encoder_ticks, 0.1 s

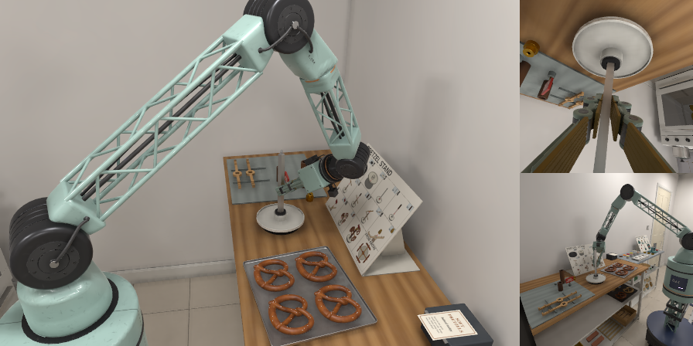R joints 68 51 101 -121 -63 31, 541 -576 155, 63 47 -61, -59 81 1, 15. Torso joints 155. Base. Camera -647 -336 862, 88 -11 -47, -14 -99 -2
2822,2627,3200,669,1328,2400,15,155,0,0,2048

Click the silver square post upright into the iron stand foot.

2822,2629,3202,673,1332,2393,0,155,0,0,2048
